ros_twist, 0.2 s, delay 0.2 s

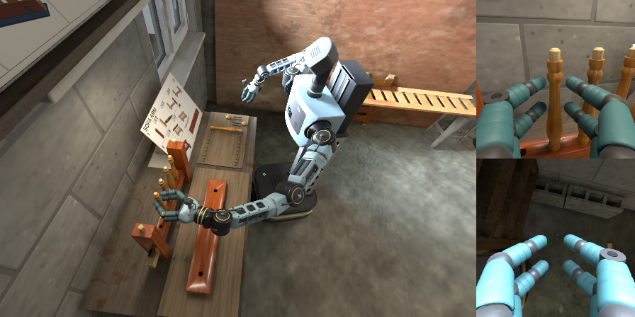R 270 -439 741, 45 0 -90, 0 -100 0, 19, tips 18 -18 131, 19 18 131, -19 17 131, -19 -17 131. L 742 420 1015, 89 -46 0, -46 -89 0, 22, tips 18 19 131, 19 -19 131, -19 -20 131, -19 19 131. Base. Camera 573 805 1742, -14 -59 -80, -99 16 5

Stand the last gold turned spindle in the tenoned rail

right_twist: {linear: {x: 0.000, y: 0.002, z: 0.001}, angular: {x: 0.00, y: 0.00, z: 0.00}}
right_gripper: {position: 0.019}
right_thumb: {thumb_x: 0.000, thumb_y: 0.000, thumb_z: 0.000}
right_index: {index_x: 0.000, index_y: 0.000, index_z: 0.000}
right_middle: {middle_x: 0.000, middle_y: 0.000, middle_z: 0.000}
right_ring: {ring_x: 0.000, ring_y: 0.000, ring_z: 0.000}
left_twist: {linear: {x: -0.082, y: -0.074, z: 0.146}, angular: {x: 0.15, y: 0.38, z: 0.01}}
left_gripper: {position: 0.023}
left_thumb: {thumb_x: 0.000, thumb_y: 0.000, thumb_z: 0.000}
left_index: {index_x: 0.000, index_y: 0.000, index_z: 0.000}
left_middle: {middle_x: 0.000, middle_y: 0.000, middle_z: 0.000}
left_ring: {ring_x: 0.000, ring_y: 0.000, ring_z: 0.000}
cmd_vel: {linear: {x: 0.000, y: 0.000}, angular: {z: 0.00}}
